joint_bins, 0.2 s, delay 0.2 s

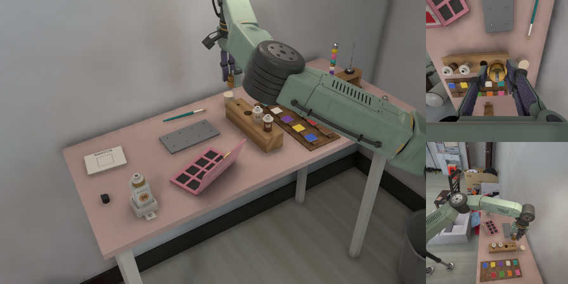R joints -43 111 93 70 69 94 -110, 830 74 160, 0 0 -100, 99 -11 0, 36. Torso joints 580. Base. Camera -4 620 728, 68 -38 -63, -53 -85 -7

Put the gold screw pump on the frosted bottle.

109 132 127 133 124 129 115 57 128 128 128 128
